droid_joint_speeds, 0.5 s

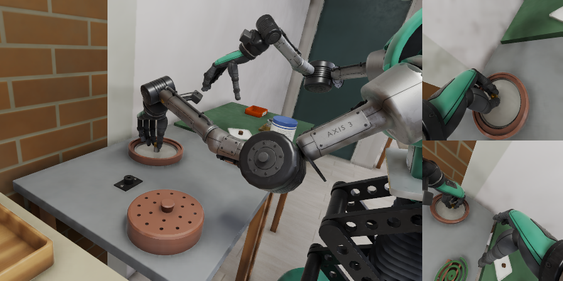R joints 76 25 -60 107 36 -98 62, 552 -25 201, 0 0 -100, 100 0 0, 96, tips 15 -12 123, 21 106 124, 4 106 125, -13 107 122, -28 104 102. L joints 52 18 -24 70 50 -67 -25, 656 129 38, -1 -11 -99, -77 64 -6, 8, tips 16 -33 124, 22 -53 126, 4 -57 125, -13 -49 122, -28 -51 110. Torso joints 175. Camera 182 714 372, 42 -82 -38, -85 -50 15

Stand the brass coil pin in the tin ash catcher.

[0.00, 0.26, 0.19, 0.04, 0.16, 0.05, -0.22, 0.00, 0.000, 0.000, 0.000, 0.000, 0.000, 0.000, 0.000, 0.000, 0.000, 0.000, 0.000, 0.000, 0.000, 0.000, 0.000, 0.01, 0.01, 0.00, 0.03, 0.00, -0.03, 0.02, 0.86, -0.002, 0.034, 0.009, 0.003, -0.019, 0.005, -0.001, -0.018, 0.006, 0.000, -0.005, 0.000, 0.000, -0.005, 0.000, 0.000]
